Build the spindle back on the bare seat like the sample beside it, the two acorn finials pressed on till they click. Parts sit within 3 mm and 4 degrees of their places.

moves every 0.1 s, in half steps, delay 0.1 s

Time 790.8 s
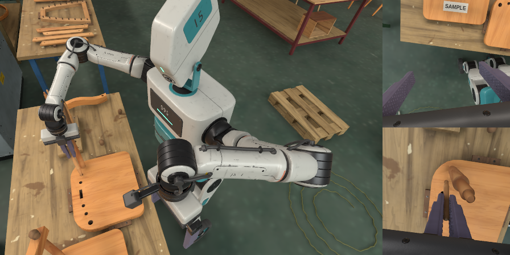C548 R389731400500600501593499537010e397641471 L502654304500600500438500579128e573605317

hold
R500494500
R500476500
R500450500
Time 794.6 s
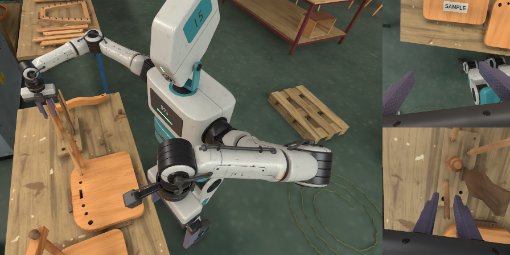C548 R348726454500600501593500537030e405647501 L502654304500600500438500579128e573604317

hold
hold
hold
R500496500
R500476500
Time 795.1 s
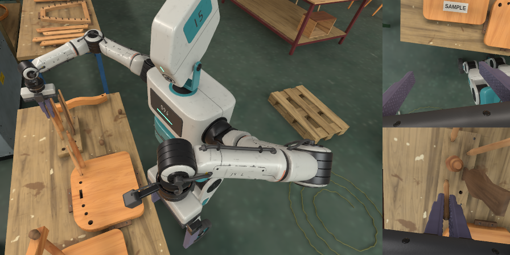C548 R348726454500600501593500537010e405647501 L502654304500600500438500579128e573604317

R502454499
R504446494
R508448485
R519466463
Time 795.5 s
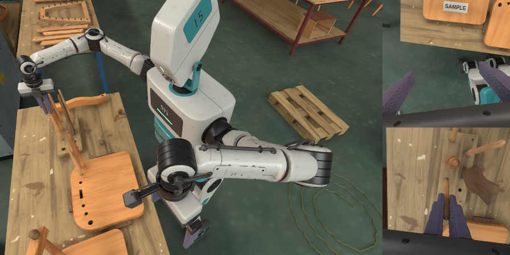C548 R348718454500600500593500537010e406645501 L502654304500600500438500579128e573604317

R530486440
R537496423e485484467
R541500414e484482461
R544500410e485484458
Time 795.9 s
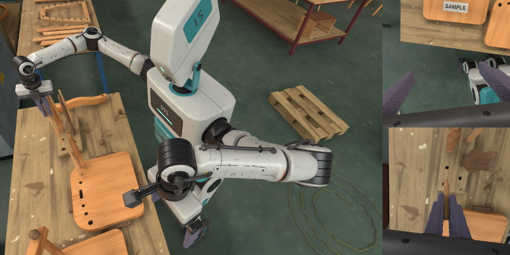C548 R354713441500600501593500537010e404642497 L502654304500600500438500579128e573604317

R546502409e485486454
R546500409e485488449
R546500409e487486444
R544500410e489486438
